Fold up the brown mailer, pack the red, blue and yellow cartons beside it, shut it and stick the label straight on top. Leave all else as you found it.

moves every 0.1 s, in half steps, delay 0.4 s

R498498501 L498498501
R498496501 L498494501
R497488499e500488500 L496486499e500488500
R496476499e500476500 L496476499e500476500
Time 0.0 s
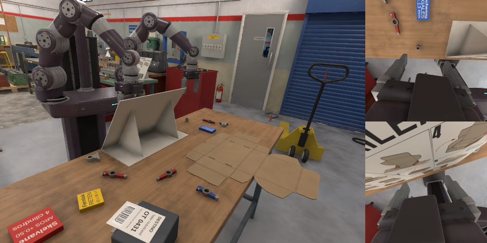C521 R446572464501600500430500429094e390473469 L514562537499600500429499430094e454471538

R496464501e500466500 L497464499e502466499
R498456501e498460501 L498456501e500460500
R497446499e496454501 L496446501e496456501
R496450499e496456501 L496448499e498456501
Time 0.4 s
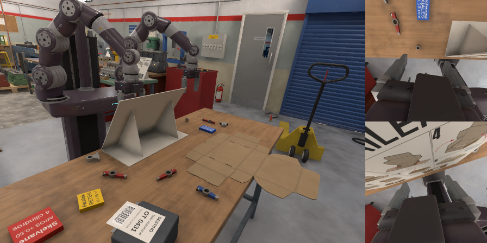C521 R446569464501600500430500429094e390471469 L514559537499600500429499430094e454468538

R496456501e500458500 L497454499e500458500
R498460501e502460499 L498460501e502462499
R497456499e500458500 L498456501e500460500
R497456499e500458500 L497456499e500458500
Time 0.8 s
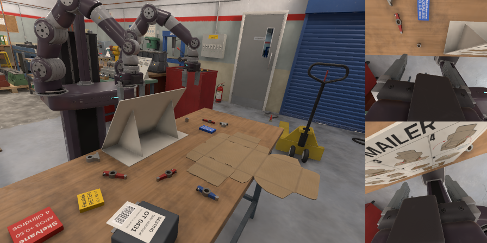C521 R446560464501600500430500429094e389464469 L514550537499600500429499430094e453462538

R498456501e500458500 L496454499e500458500
R498456501e500458500 L496454501e500458500
R496458499e500458500 L498456501e500460500
R496456499e500456500 L497456499e502460499
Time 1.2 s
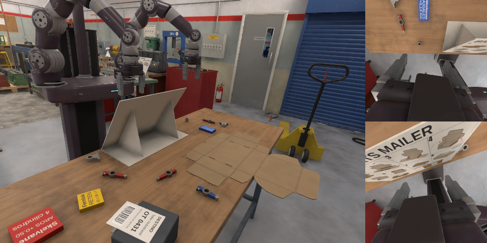C521 R446549464501600500430500429094e389452469 L514540537499600500429499430094e453450538

R498454501e500456500 L497456499e500458500
R498458501e502458499 L496458501e500460500
R496460499e502460499 L496458501e500460500
R496458499e500458500 L497456499e500460500
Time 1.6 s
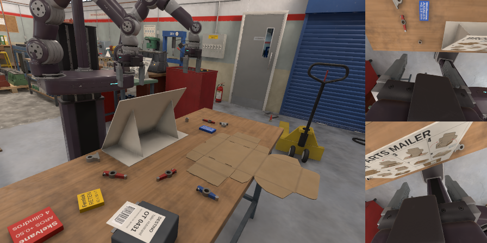C521 R446541464501600500430500429094e389445469 L514531537499600500429499430094e453443538

R497456499e500458500 L497456499e500458500
R498460501e502460499 L496460499e502460499
R498470501e506464500 L496470501e504462501
R496482501e506476500 L498480501e504474501
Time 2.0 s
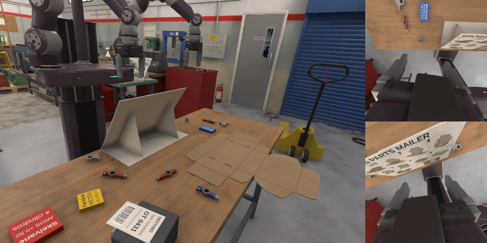C521 R446532464500600500430500429094e389436469 L514522537499600500429499430094e453434538

R497492499
hold
L496496499
hold
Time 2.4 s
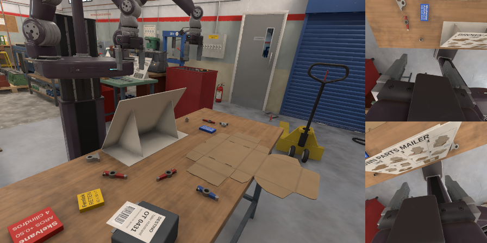C521 R447524464501600500430500429094e390427469 L514515537499600500429499430094e454425538

R496496501
R491504493500500500488 L497504492500500500490
R474532463 L500532458
R456560431500500500477 L502560423499500498479
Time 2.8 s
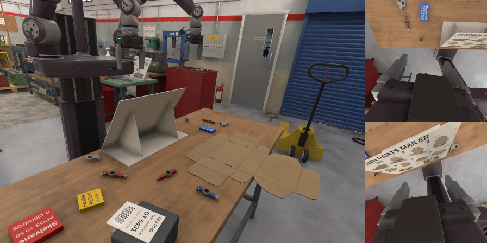C521 R447524464500600500430500429094e390426469 L514515537499600500429499430094e454424538

R448572415 L503574408
R448572415499500498465 L502576406500500500469
R449572416 L503574408
R447572417498500501465 L502574410497500499479
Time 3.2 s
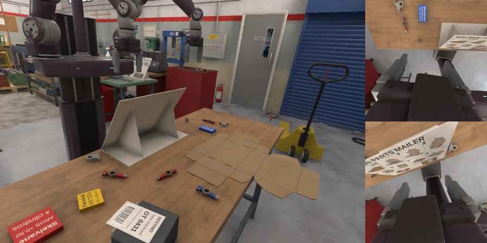C521 R443529459500600500430500429094e390427467 L514520532499600500429499430094e456425536

R447570419 L502574410
R453572417498500501488 L501574408497500497490
R465574415 L501574408
R478574414497500499488 L499574409499500498489
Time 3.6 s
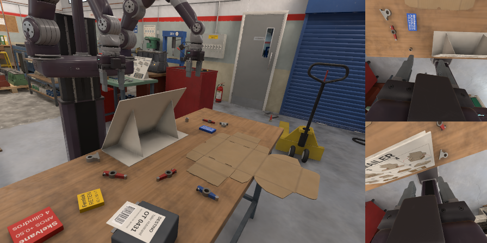C521 R432546440501600500430501429047e393431457 L515537511499600501429500430052e465432526

R494576413 L499576409
R507578413497500499488 L499574409497500499490
R517580411 L499576409
R521580412497500499489 L500574411497500497489
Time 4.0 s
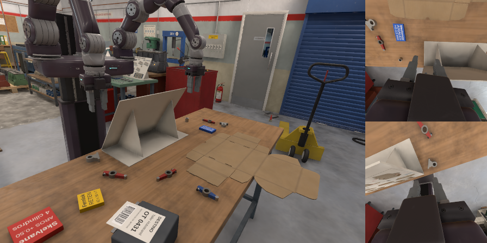C521 R424564419500600501430501429023e398445438 L516556489499600501429500429031e474448510

R521578412 L494570419
R518570421 L484570427497500499490
R508542452 L469572439
L460566455
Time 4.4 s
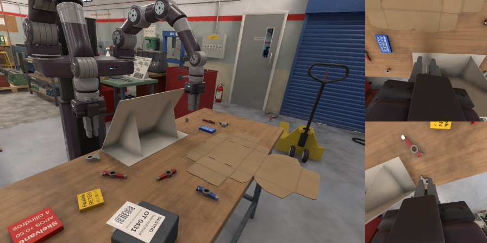C521 R426580402500600501430501429000e401459427 L517571472499600501429500429010e477460500

L466546472
R501496502 L480522486
L492508495
hold
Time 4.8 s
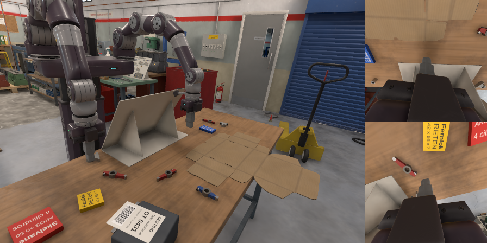C521 R429592389500600501429500429000e403476417 L512587457499600501429500429000e477477489

hold
hold
hold
hold
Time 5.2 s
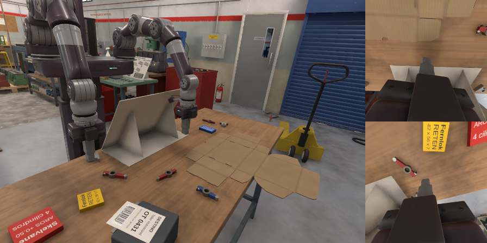C521 R429592389500600500430500429000e403476417 L509592454500600500429500429000e475482486

hold
R498496501 L496496501
hold
R497496503
L499498503
hold
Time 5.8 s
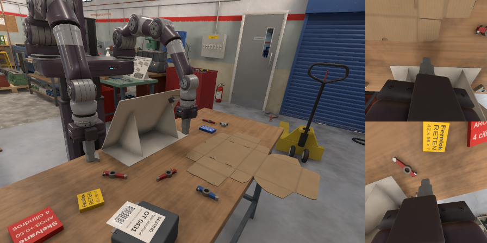C521 R429592389500600500430500429000e403476417 L509592454500600500429500429000e475482486

hold
B502502501
B507506502
B514512503
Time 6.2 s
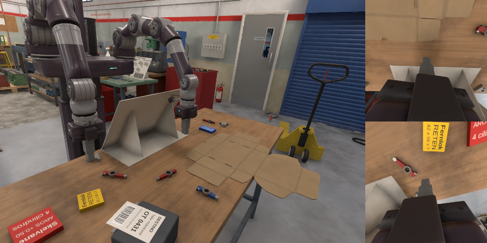C521 R429592389500600500430500429000e403476418 L509592454500600500429500429000e475482486

R504500501 B521519505
B527525507
B533531509
B538535511
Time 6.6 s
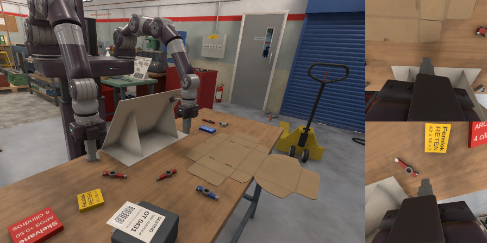C521 R432591389501600500430500429000e405476417 L511591455500600500430500429000e477482486

B542539512
B545542512
B549545513
B550546513
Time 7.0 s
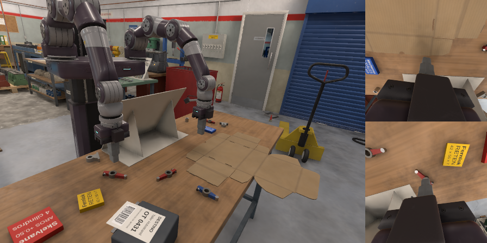C521 R453592390500600500432500427000e422476417 L530592457500600500431500427000e493482487

B550546514
B551547514
B548544513
B546542512
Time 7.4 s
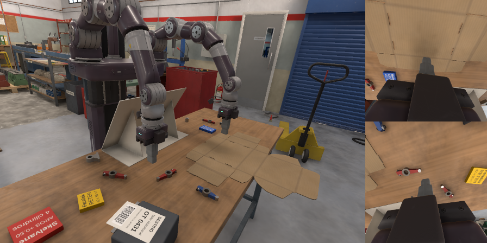C521 R485592392500600500434500425000e453476418 L560592462500600500434500425000e520482491

B543540512
B539536511
B534531509
B529527508
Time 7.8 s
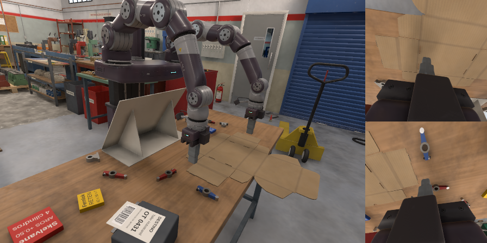C521 R524592396500600500438500422000e494476421 L595592470500600500438500422000e558482497

B523521506
B515514504
B508507502
hold
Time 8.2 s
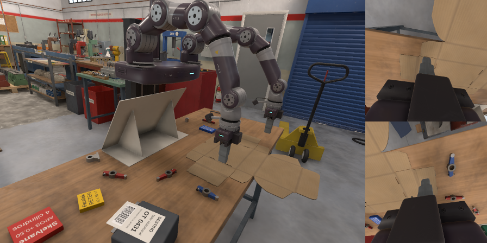C521 R548592400500600500440500420000e518476424 L618592476500600500440500420000e579482502

hold
hold
hold
hold
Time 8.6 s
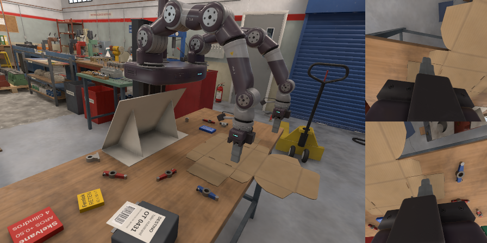C521 R555592401500600500441500419000e524475425 L624592477500600500441500420000e585481503

hold
hold
hold
R502538499 L483538512
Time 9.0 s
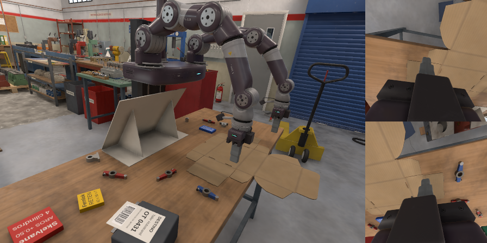C521 R554592401500600500441500419000e524476425 L623592477500600500441500420000e585482503

R508578499 L473580525500502500500
R510592498 L468596529
R508586499 L469588526
R503556501499498498500 L479556518
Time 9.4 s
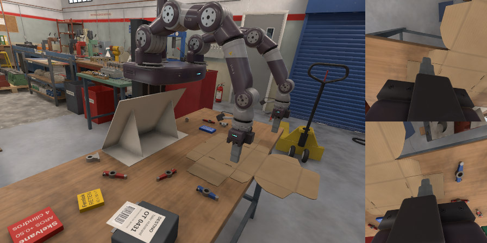C521 R555592400501600500441500419000e524476425 L623592477500600500441500420000e585482503

R501524502 L490522508
R498508501 L494508502
R498506501 L496506501
R498508501 L498508501
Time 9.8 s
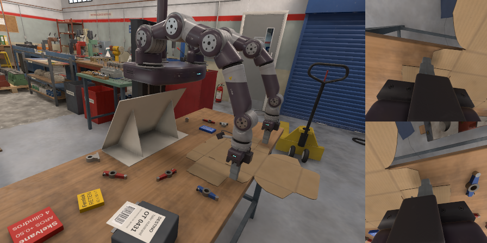C521 R557612400500600501441500419000e526496424 L617613483499600500440500420000e585496504

R501508502 L500508500
hold
hold
hold
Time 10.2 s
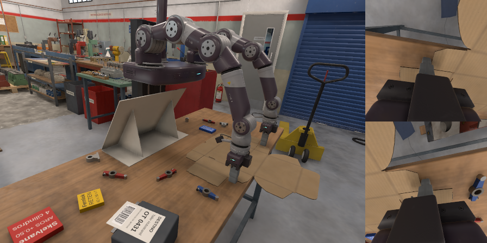C521 R556614400500600500441500419000e526498424 L616614483500600500440500420000e585498504

R499504504 L495504498
R500502506 L492502495
R501502508 L491502493
R501502508 L492502495
R501502508 L492502496
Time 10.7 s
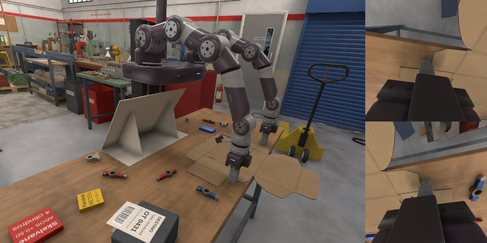C521 R556614400501600500441500419000e526498424 L616614483500600500440500420000e585498503

R502502510 L492502496
hold
R503500508 L494500496
R503494508 L492492495
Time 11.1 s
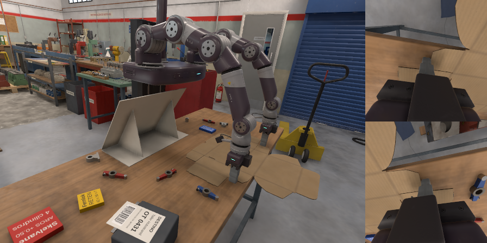C521 R557614401500600499441500419000e527498424 L615614482500600500440500420000e585498503

R503484508 L492484495
R503476509 L494476494
R505472513502500499500 L491474493
R507474514 L490474491
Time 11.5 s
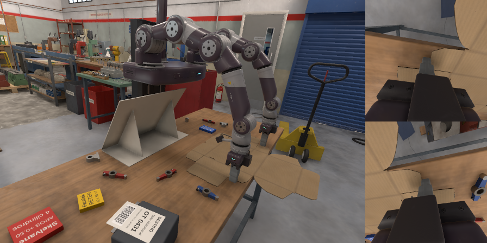C521 R557614401500600499441500419000e527497425 L615614482500600501440501420000e584497502

R507480512 L490480491
R501498502 L497498497498502501500
R494518494 L504518505
R493530492 L505530509
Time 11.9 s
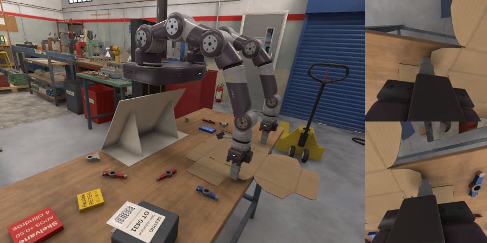C521 R557610402500600499441499419000e527494425 L614610481501600501440501420000e584494502

R495530493 L505530507
R497516499 L499516503
R500502506 L495502498
R502498510 L494496496
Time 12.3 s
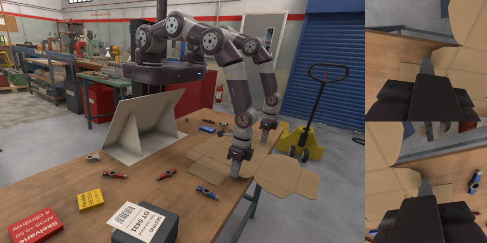C521 R557610402500600499441499419000e527493425 L615610481501600501439501421000e584493502

R503494509 L494494494
R506480511 L490480491
R509466514 L487466488
R512460521 L483460483
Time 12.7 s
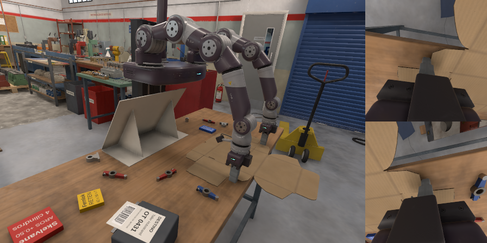C521 R557614401500600500441500419000e527497425 L615614481500600500439500420000e584497502

R516460526 L479462478
R520466531 L475468473
R521476535 L473476467
R528490543 L466490459
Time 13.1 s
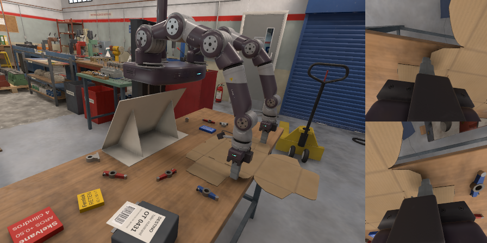C521 R558610403500600499441499419000e528494426 L614610480501600501440501420000e584493501

R532502548 L462502454
R535502551 L461502450
R534506552 L460506453
R530516549 L463516456498500501500
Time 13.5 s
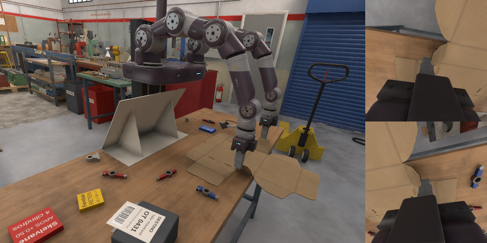C521 R562602409500600499441500419000e531486431 L609602474501600500440501420000e579486497

R528526543 L467526461
R523532534 L473530467
R518532527 L478532474
R512524521 L483526483
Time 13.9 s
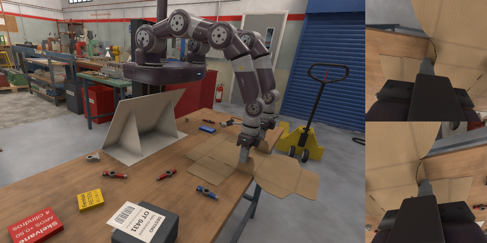C521 R570603420500600500441500419000e535489439 L601604463501600501439501420000e574489490

R507516512 L490516489
R503510508 L494510494
R501508504 L495510498
hold
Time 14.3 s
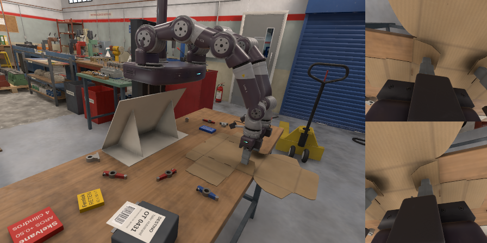C521 R576610427500600500441500419000e537497443 L596611457500600501439501420000e570496487

R498504501 L499504503
R485476482 L514476521
R465446457 L531446544
R450440439 L544440563
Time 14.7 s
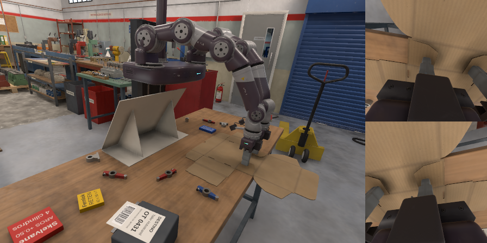C521 R576611428500600500441500419000e538498443 L595612456501600500439501420000e570498486

R438454433 L547454579
R426470437 L537470591
R417480447 L526480597
R405486455 L518486604
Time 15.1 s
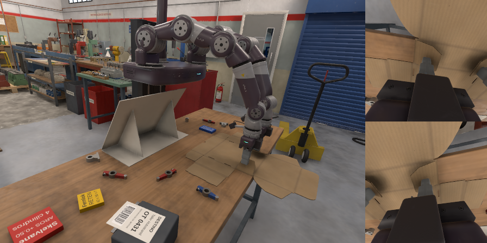C521 R572605421501600500441501419000e534488437 L600605462500600500439500421000e574488491

R403488461 L511488607
R401488461 L509490607
R402490463 L509490607
R408494474 L501492597
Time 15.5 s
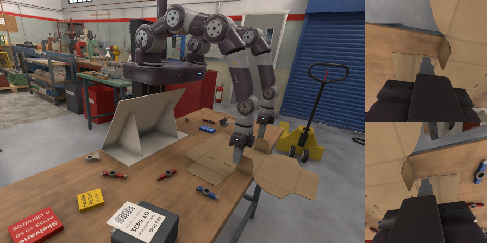C521 R556599408501600500441501419000e526480427 L608600481500600499439499420000e582480503

R417496483 L492494584
R441496489 L491496558
R466496495 L493498534
R485498499 L497498516
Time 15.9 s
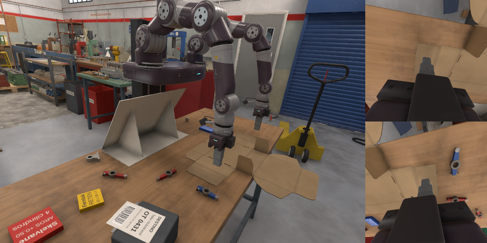C521 R535597400501600500441501419000e515475419 L610598503500600499439499421000e587475517

hold
R498498501
hold
hold
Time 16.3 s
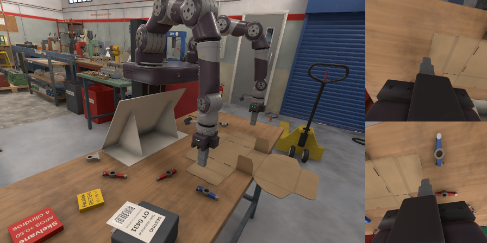C521 R524597398501600500441500419000e510473416 L608597514500600499439499420000e588473522

R496528501 L497528503
R494556502 L495558504
R494568502 L495568504
R494562502 L494562502
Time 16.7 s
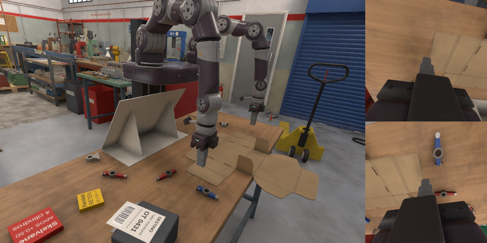C521 R524597398500600500441500419000e510473416 L608597514500600500439500420000e588473522

R495540504 L494542502
R497516503 L496518501
R499508503 L498508501
R499508503 L498508501
